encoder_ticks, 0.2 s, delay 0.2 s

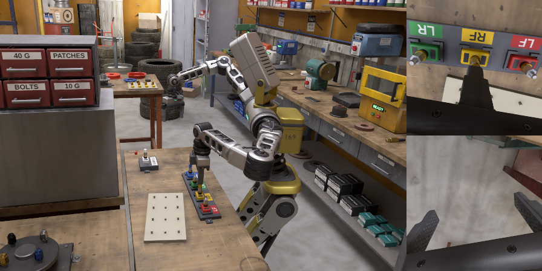R joints -42 135 28 87 -55 72 -114, 477 -356 131, 0 0 -100, 75 66 1, 110. L joints 95 78 -88 134 -85 94 -115, 310 281 90, 2 0 -100, -15 99 0, 0. Torso joints 393. Base. Camera 308 1503 757, 0 -93 -36, -100 -1 4
1571,3586,2370,3032,1424,2867,756,110,3132,2934,1041,3569,1079,3112,737,0,393,0,0,2048

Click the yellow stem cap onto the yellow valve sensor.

1575,3584,2370,3033,1424,2870,755,110,3155,2930,1068,3562,1121,3148,738,0,392,0,0,2048
